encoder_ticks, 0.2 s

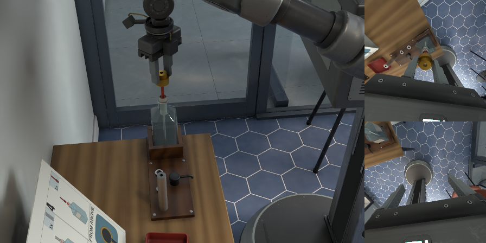R joints 135 36 -87 139 -79 46 -161, 328 -205 393, 0 0 -100, 0 -100 0, 110. L joints 119 0 -115 86 -68 31 134, 535 28 266, 0 1 -100, -66 -75 0, 37. Torso joints 706. Base. Camera 513 1070 964, -2 -77 -63, -100 4 -2
3586,2456,1064,3627,1151,2573,215,110,3400,2047,742,3024,1277,2396,3573,37,706,0,0,2048

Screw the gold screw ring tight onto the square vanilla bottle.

3586,2456,1064,3627,1151,2573,216,110,3379,2048,739,3030,1285,2373,3580,31,706,0,0,2048
